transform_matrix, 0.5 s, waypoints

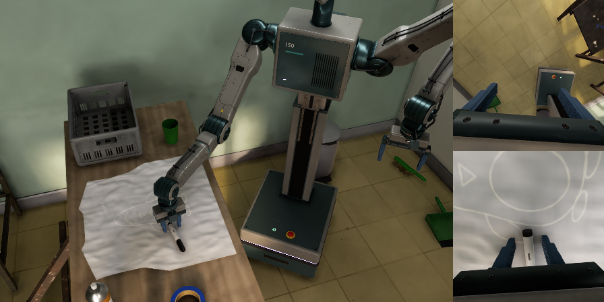R 733 -329 19, 0 0 -100, -75 66 0, 46. L 451 379 361, 0 0 -100, 0 -100 0, 110. Camera 1558 217 1298, -68 -27 -68, -37 93 0
right matrix: -0.665 -0.747 0.000 0.733 -0.747 0.665 0.004 -0.329 -0.003 0.003 -1.000 0.019; gripper: 0.046
left matrix: 1.000 0.000 0.000 0.451 0.000 -1.000 0.000 0.379 0.000 0.000 -1.000 0.361; gripper: 0.110

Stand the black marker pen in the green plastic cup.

right matrix: -0.664 -0.747 0.001 0.733 -0.747 0.664 0.003 -0.328 -0.003 0.002 -1.000 0.013
left matrix: 1.000 0.000 0.001 0.451 0.000 -1.000 0.000 0.379 0.001 0.000 -1.000 0.361
